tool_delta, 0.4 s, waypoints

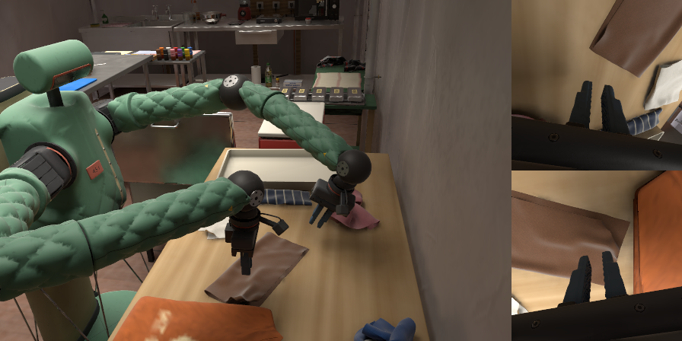R -50 650 772, -2 100 1, -13 1 -99, 16. L 142 664 970, -40 90 19, -88 -43 21, 14. Base. Camera 746, -2 46 89, 100 4 0

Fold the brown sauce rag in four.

R496469485502508469504 L480513485501522466504 B500500500
